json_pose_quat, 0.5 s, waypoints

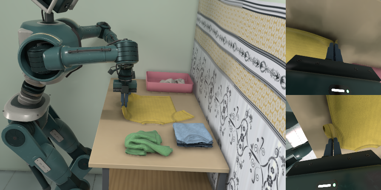R 362 24 54, 0 1 -100, 100 1 0, 5. L 388 229 42, 16 0 -99, 0 100 0, 3. Base. Camera 337 -1340 646, 8 93 -37, 100 -6 6
{"right": {"position": [0.362, 0.024, 0.054], "rotation": [0.000, -0.703, -0.711, -0.003], "gripper": 0.005}, "left": {"position": [0.388, 0.229, 0.042], "rotation": [0.079, -0.002, 0.997, -0.001], "gripper": 0.003}, "base": [0.000, 0.000, 0.000]}

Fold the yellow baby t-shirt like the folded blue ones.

{"right": {"position": [0.398, 0.025, 0.078], "gripper": 0.007}, "left": {"position": [0.409, 0.229, 0.055], "rotation": [-0.029, 0.000, 1.000, 0.003], "gripper": 0.000}}
